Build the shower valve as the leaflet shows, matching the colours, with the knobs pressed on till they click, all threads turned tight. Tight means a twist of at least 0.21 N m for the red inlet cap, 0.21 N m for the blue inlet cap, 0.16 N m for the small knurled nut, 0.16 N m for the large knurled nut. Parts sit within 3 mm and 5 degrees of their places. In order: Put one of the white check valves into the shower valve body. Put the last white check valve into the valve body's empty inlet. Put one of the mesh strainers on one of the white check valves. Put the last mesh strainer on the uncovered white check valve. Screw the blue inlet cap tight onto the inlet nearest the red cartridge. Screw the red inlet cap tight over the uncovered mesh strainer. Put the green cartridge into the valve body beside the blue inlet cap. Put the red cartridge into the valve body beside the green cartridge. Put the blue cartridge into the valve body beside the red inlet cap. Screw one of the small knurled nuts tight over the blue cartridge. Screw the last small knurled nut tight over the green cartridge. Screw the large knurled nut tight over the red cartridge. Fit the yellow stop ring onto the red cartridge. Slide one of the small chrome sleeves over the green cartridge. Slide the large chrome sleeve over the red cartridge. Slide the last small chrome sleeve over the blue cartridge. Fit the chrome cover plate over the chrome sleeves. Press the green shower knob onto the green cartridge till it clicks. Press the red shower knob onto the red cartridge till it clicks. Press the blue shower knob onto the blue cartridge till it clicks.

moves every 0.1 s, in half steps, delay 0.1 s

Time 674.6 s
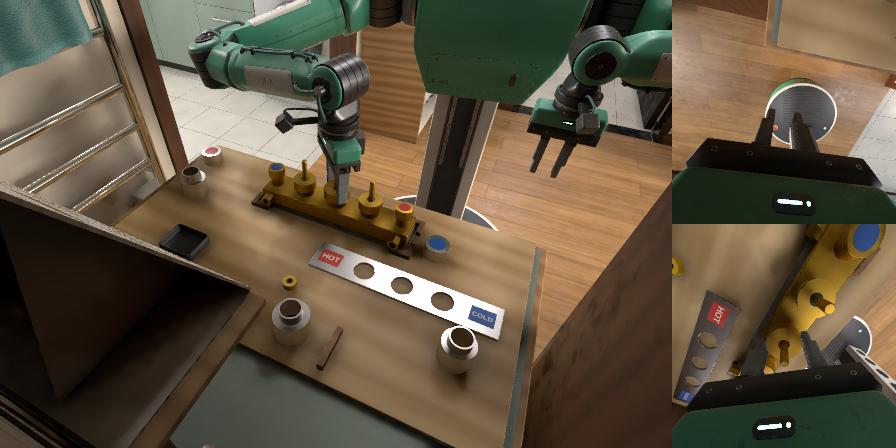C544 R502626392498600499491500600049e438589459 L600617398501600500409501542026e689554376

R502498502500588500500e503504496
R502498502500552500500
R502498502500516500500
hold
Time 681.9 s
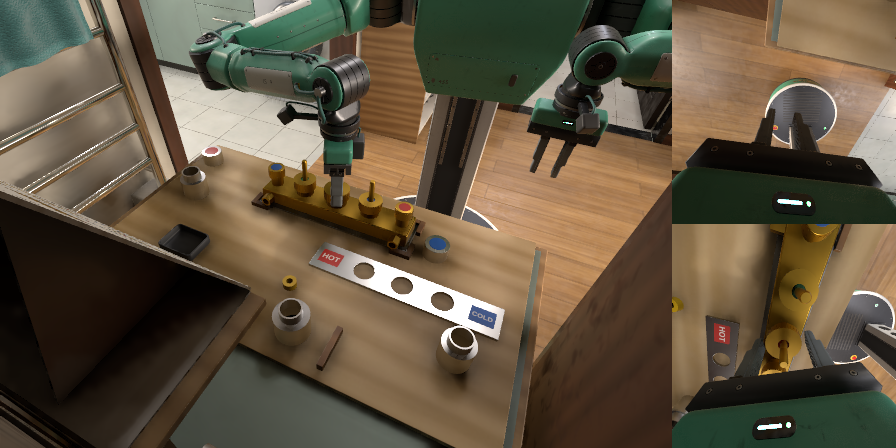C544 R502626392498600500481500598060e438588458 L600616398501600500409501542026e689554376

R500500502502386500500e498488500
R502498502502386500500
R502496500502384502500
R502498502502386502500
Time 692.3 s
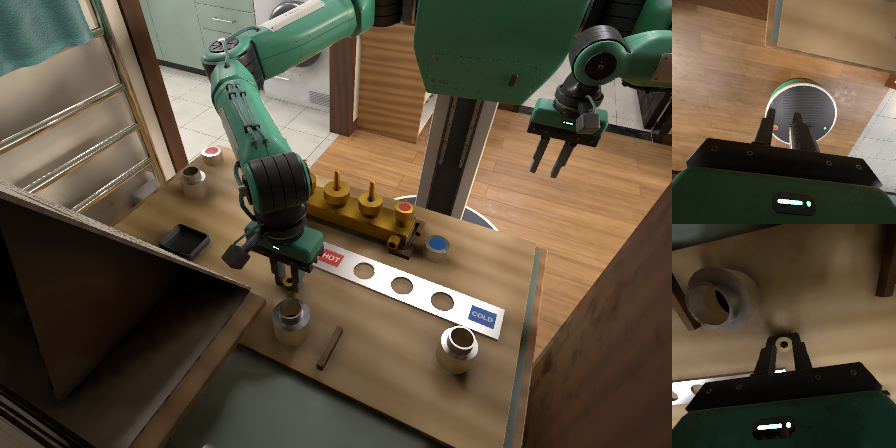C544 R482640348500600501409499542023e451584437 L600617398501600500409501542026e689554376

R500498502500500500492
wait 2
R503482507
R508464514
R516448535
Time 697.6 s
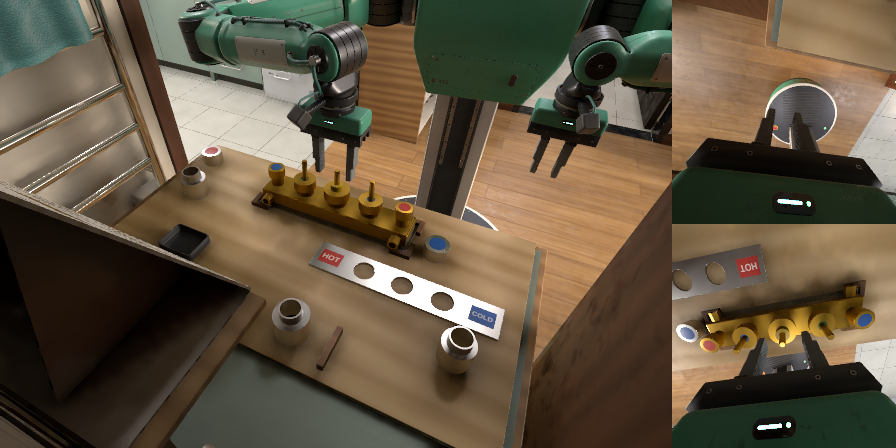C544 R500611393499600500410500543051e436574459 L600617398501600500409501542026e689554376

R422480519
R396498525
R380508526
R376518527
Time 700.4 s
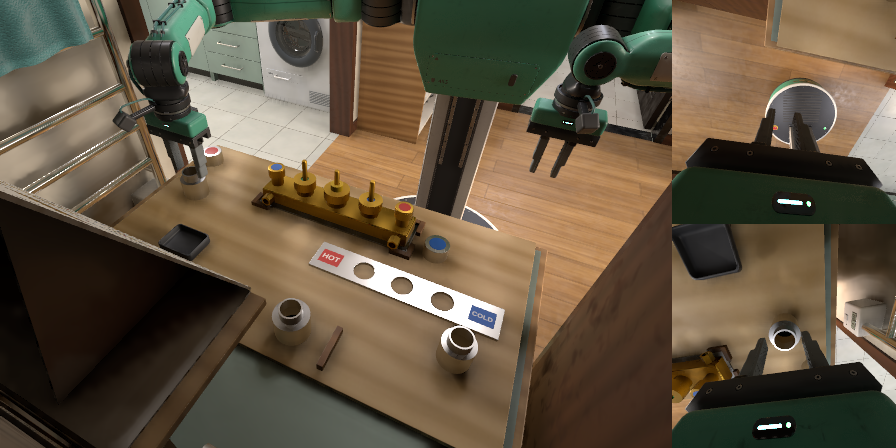C544 R427628408500600500410500543051e427572503 L600616398501600500409501542026e689554376

R502508502
hold
hold
R502498500500500500475
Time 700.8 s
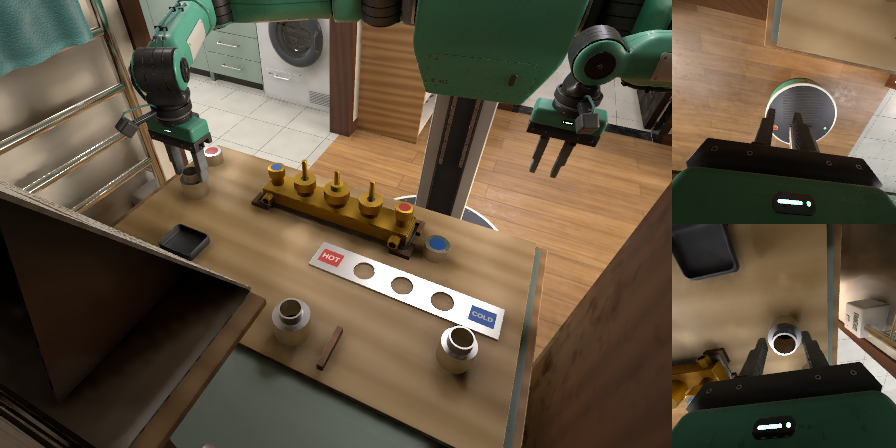C544 R427629408500600500410500543051e427572503 L600616398501600500409501542026e689554376

hold
hold
hold
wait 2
R508482501
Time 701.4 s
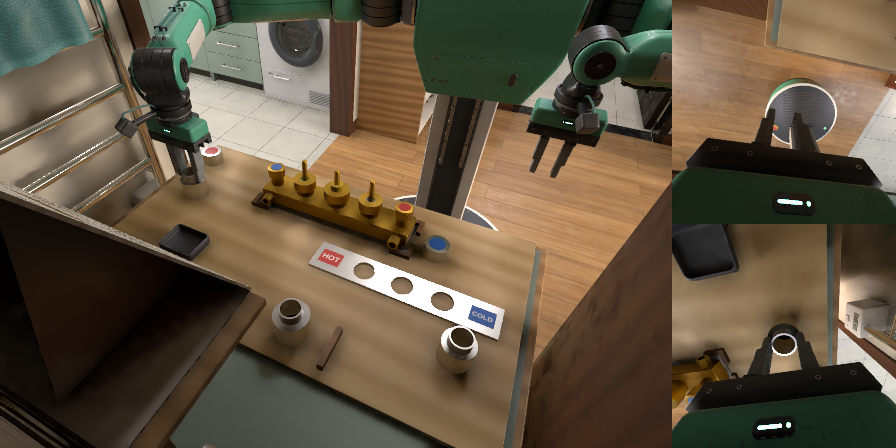C544 R427629408500600500410500543035e427572503 L600616398501600500409501542026e689554376

R518466501
R541450497
R568442492
R589440489e500492467
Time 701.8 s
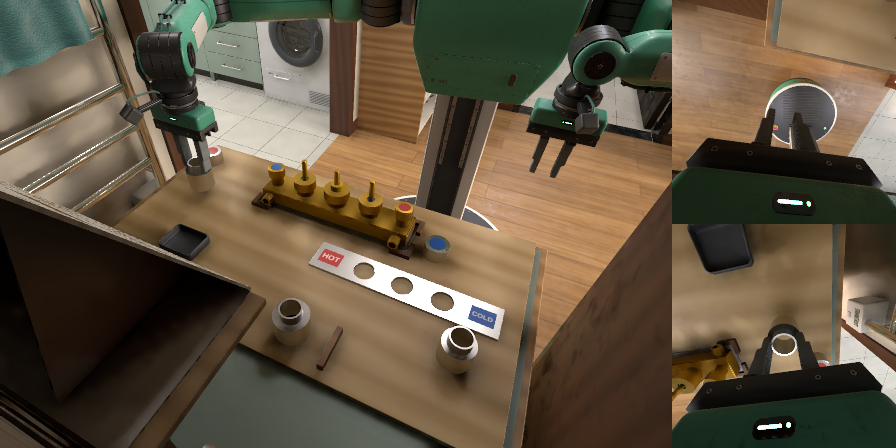C544 R436620407500600500410500543035e427571501 L600616398501600500409501542026e689554376

R602442487e501492458
R606442488e503496448
R606444488e504498440
R604444488e505494438
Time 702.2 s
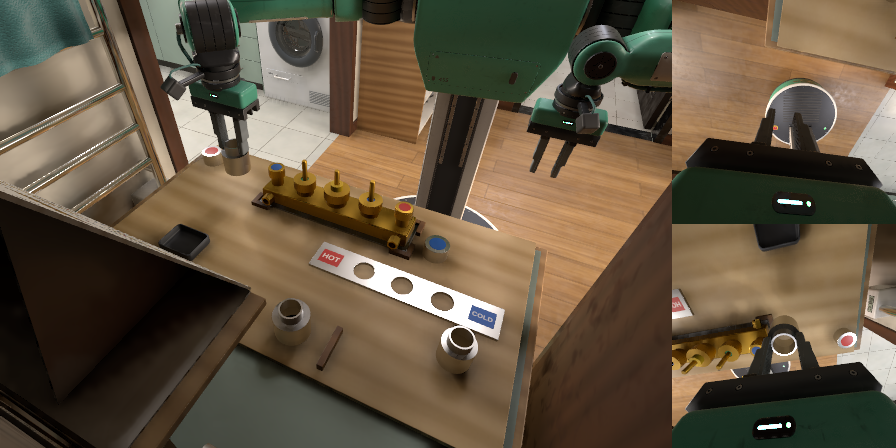C544 R458607404499600500410500543035e427570491 L600617398501600500409501542026e689554376

R604448488
R595456488
R583470490
R566494493
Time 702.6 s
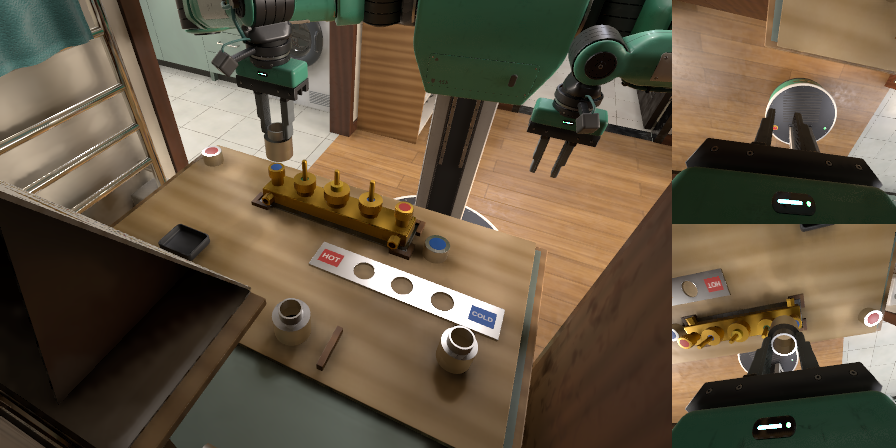C544 R479598401499600500410500543035e429568476 L600616398501600500409501542026e689554376

R549518496498500500500
R531536497
R514544498
R504536501
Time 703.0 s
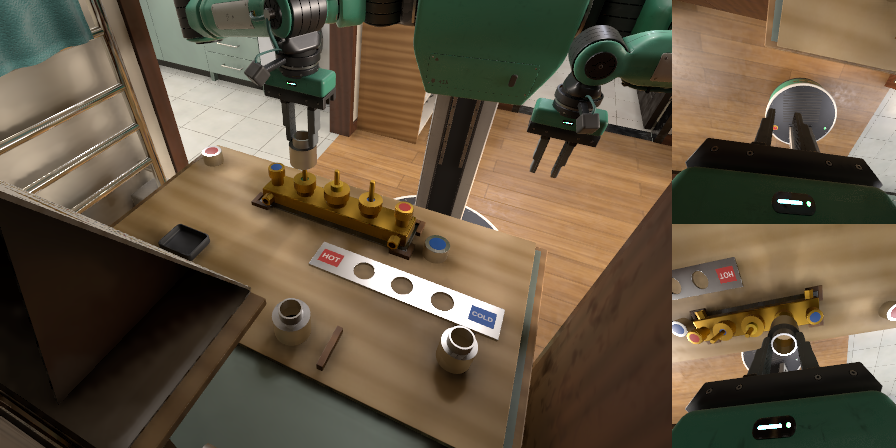C544 R486605400499600499410500543035e430571472 L600616398501600500409501542026e689554376

R502522502
R502508502
hold
hold
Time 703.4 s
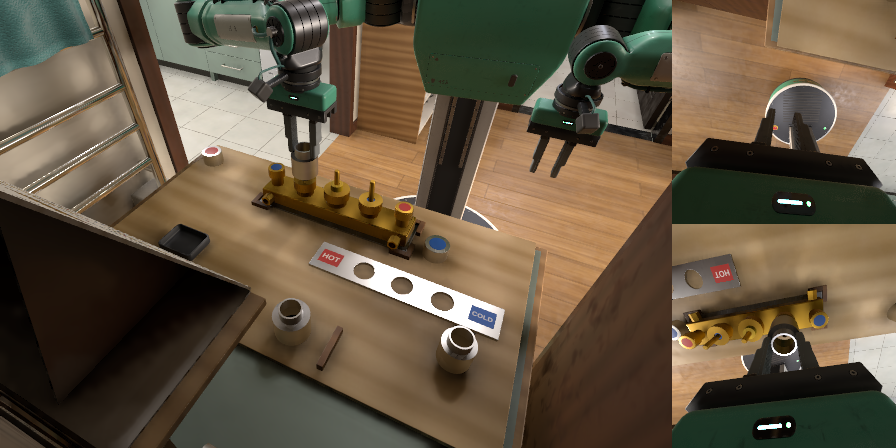C544 R486608400500600499410500543035e430572473 L600617398501600500409501542026e689554376

hold
hold
hold
hold
R500500502
hold
R502498502
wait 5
R502506502
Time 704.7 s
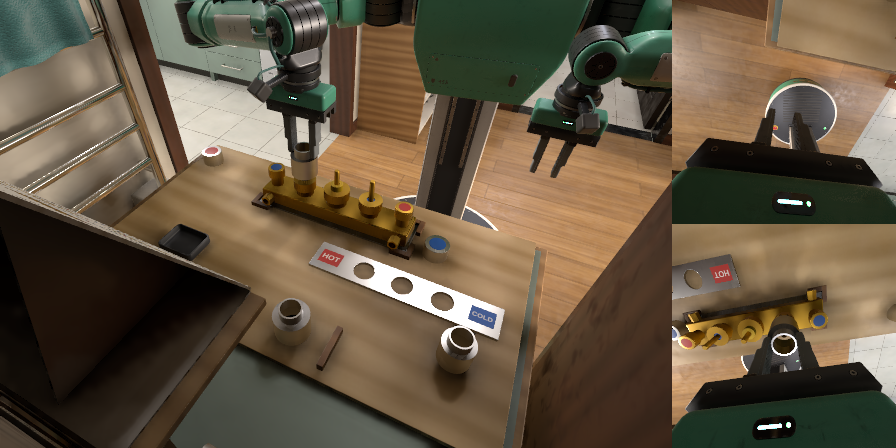C544 R486608400500600499410500543035e430573473 L600617398501600500409501542026e689554376

R500512502
R500512500
R500508500
R502506502
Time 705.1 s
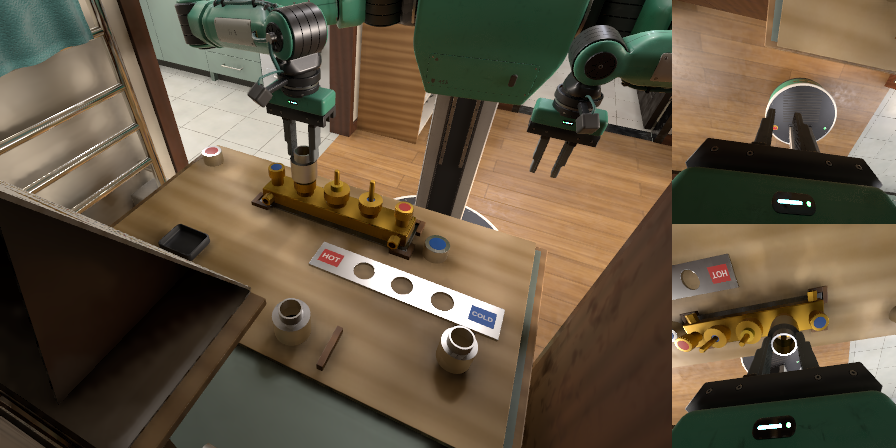C544 R486611400500600499410500543035e430574474 L600616398501600500409501542026e689554376

R502506502
R502508502
R502506502
R502502502
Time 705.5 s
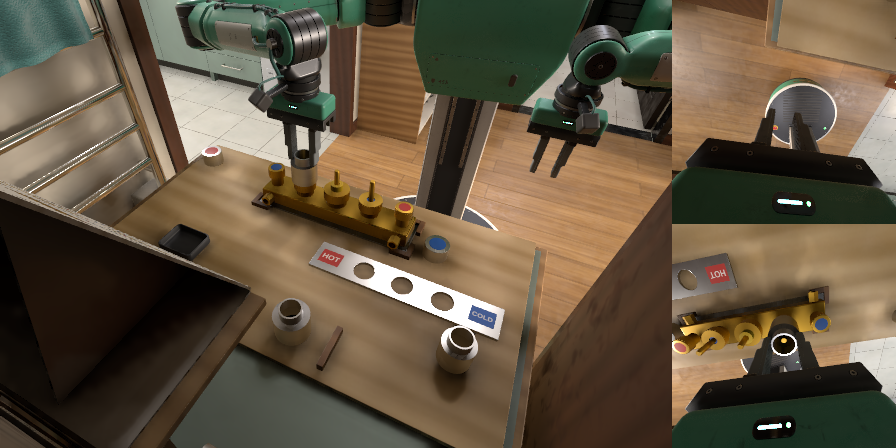C544 R486613400500600499410500543035e430574474 L600617398501600500409501542026e689554376

hold
hold
R500516500
R500532500e499508504
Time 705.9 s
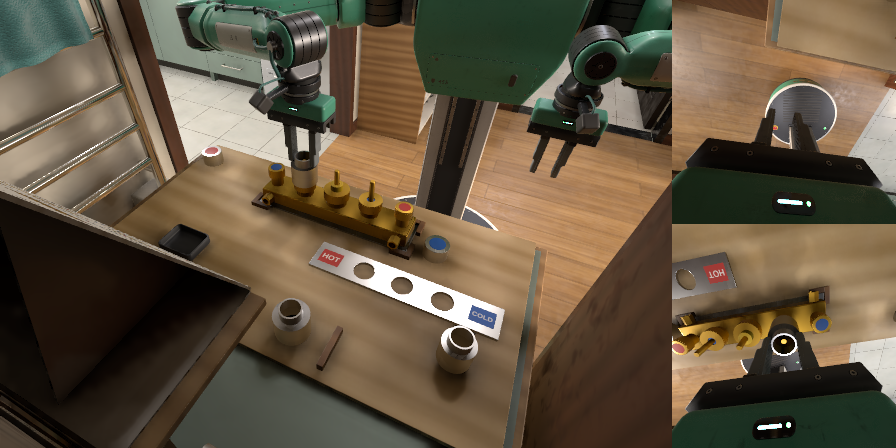C544 R486615400499600499410500543035e430575474 L600616398501600500409501542026e689554376

R502532500e500504502
R502522502500500500511
R502510502
hold
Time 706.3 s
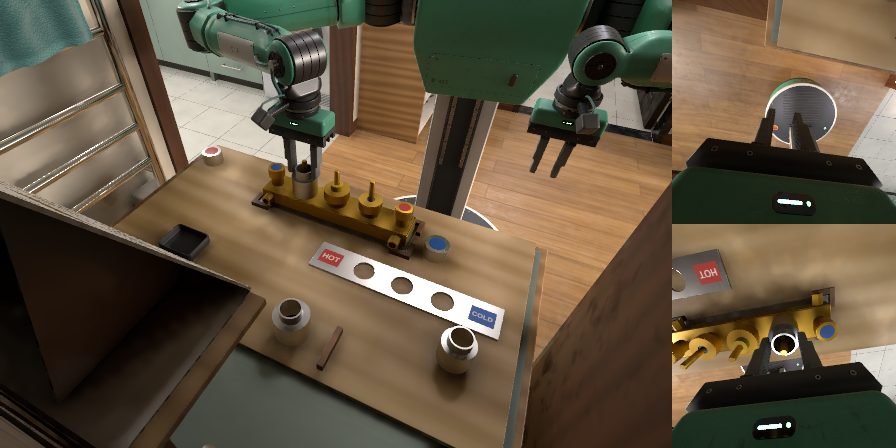C544 R486620400500600499410500543046e430576475 L600617398501600500409501542026e689554376

hold
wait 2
R502480498
R502462490498500502505
R502466468
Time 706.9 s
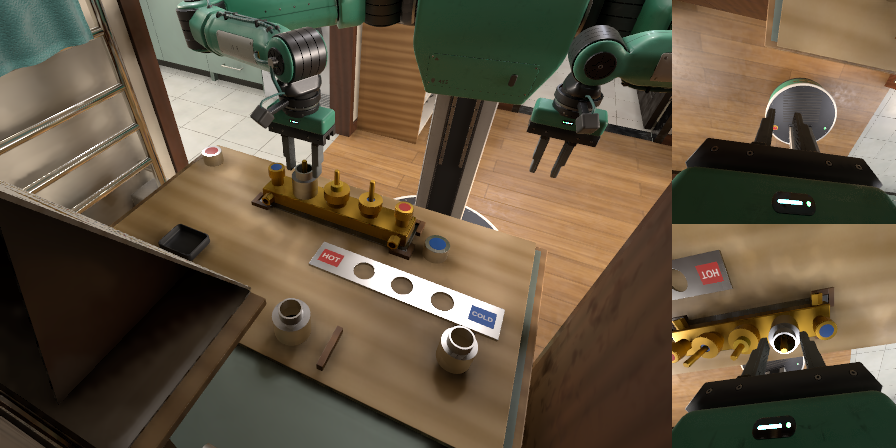C544 R486616399499600498410500543050e430575474 L600616398501600500409501542026e689554376

R502480443500500500500
R501496413
R501508389
R501514376500500500500e548502401
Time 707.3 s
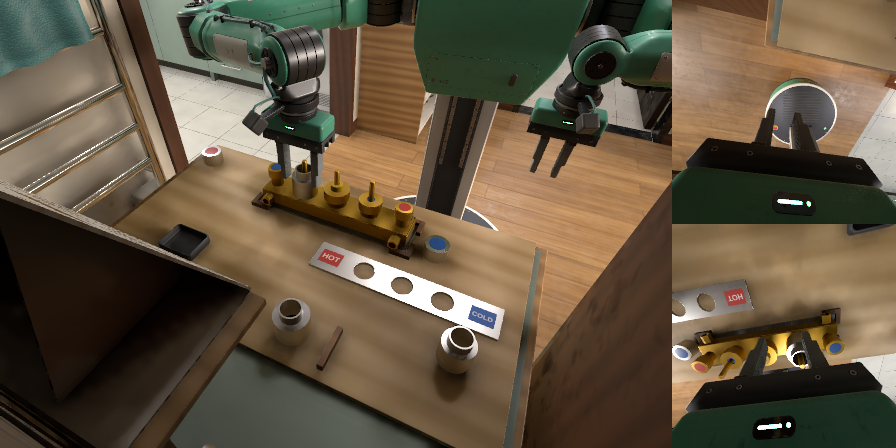C544 R486615380500600499410500543051e436576459 L600617398501600500409501542026e689554376

R501516374
R502516372
R501518374500498500500
R501516378
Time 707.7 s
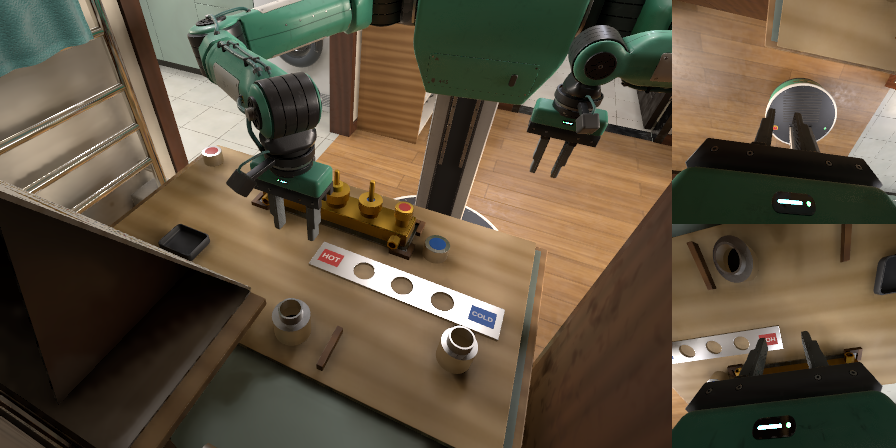C544 R486619352500600501410500543051e449576437 L600617398501600500409501542026e689554376

R501514389498500502500
R500510409e571490431
R500508429498500502500e565488442
R500504453
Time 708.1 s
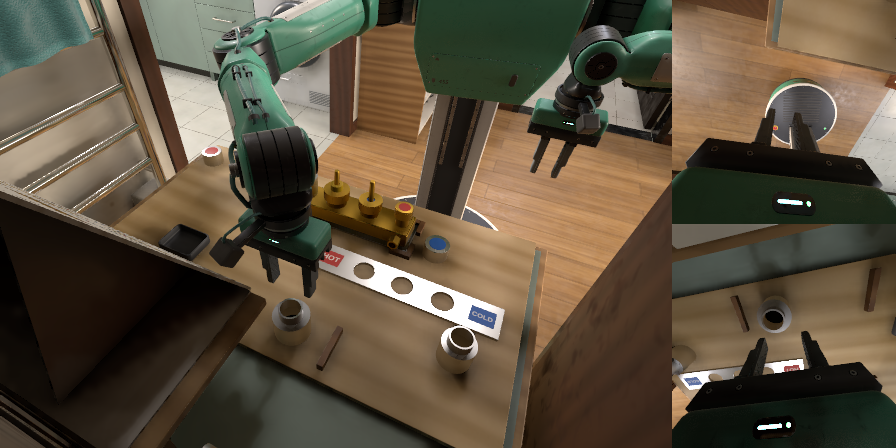C544 R486622331500600501410499543051e464574422 L600617398501600500409501542026e689554376

R499502473
R498500489
hold
hold
